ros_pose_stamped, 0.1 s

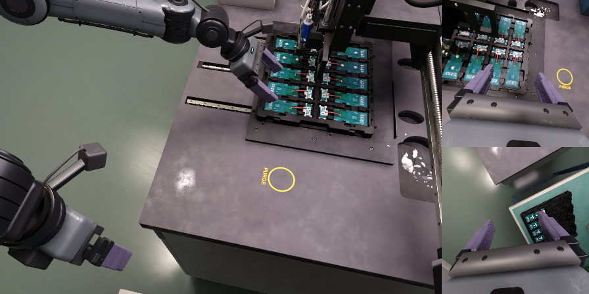R 451 -70 1154, 7 9 -99, 99 8 8, 94. L 482 459 990, 67 24 -71, 34 -94 0, 89. Base. Camera 675 -65 1620, -28 41 -87, 85 53 -2
right_pose: {position: {x: 0.4508, y: -0.0701, z: 1.1543}, orientation: {x: -0.676, y: -0.734, z: -0.058, w: 0.003}}
right_gripper: {position: 0.0940}
left_pose: {position: {x: 0.4816, y: 0.4592, z: 0.9899}, orientation: {x: -0.909, y: -0.161, z: -0.378, w: 0.067}}
left_gripper: {position: 0.0889}
base: {forward: 0.0000, left: 0.0000, turn_left: 0.000}

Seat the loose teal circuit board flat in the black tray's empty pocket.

right_pose: {position: {x: 0.4505, y: -0.0706, z: 1.1541}, orientation: {x: -0.676, y: -0.734, z: -0.058, w: 0.003}}
left_pose: {position: {x: 0.4669, y: 0.4535, z: 0.9987}, orientation: {x: -0.909, y: -0.160, z: -0.378, w: 0.067}}
left_gripper: {position: 0.0921}
